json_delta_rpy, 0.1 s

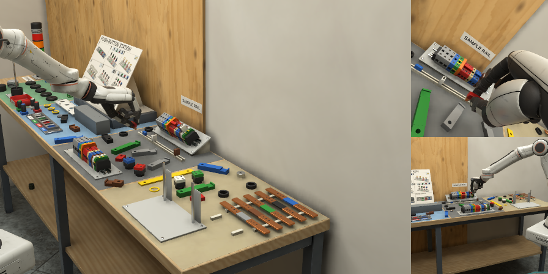R 759 75 902, 32 -14 -94, 85 -39 35, 0, tips 29 74 171, 30 99 181, 9 61 105, -14 57 94, -30 56 85. Base. Camera -608 -1182 1532, 77 53 -34, 56 -83 0

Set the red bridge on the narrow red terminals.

{"arm": {"position": {"x": -20.2, "y": 11.0, "z": -0.3}}}
